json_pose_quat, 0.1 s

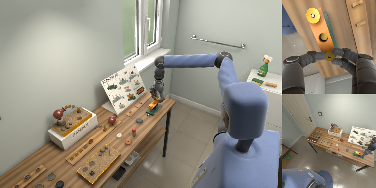R 678 -575 73, 0 0 -100, 90 -43 0, 16, tips 0 -21 158, 15 18 159, -15 17 159. Base. Camera 120 515 995, 45 -68 -58, -83 -55 0
{"arm": {"position": [0.678, -0.575, 0.073], "rotation": [0.000, -0.845, -0.535, -0.002], "gripper": 0.016, "thumb": [0.000, -0.021, 0.158], "index": [0.015, 0.018, 0.159], "middle": [-0.015, 0.017, 0.159]}, "base": [0.000, 0.000, 0.000]}

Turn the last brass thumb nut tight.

{"arm": {"rotation": [0.001, -0.837, -0.548, -0.001], "gripper": 0.015, "thumb": [0.000, -0.022, 0.158]}}
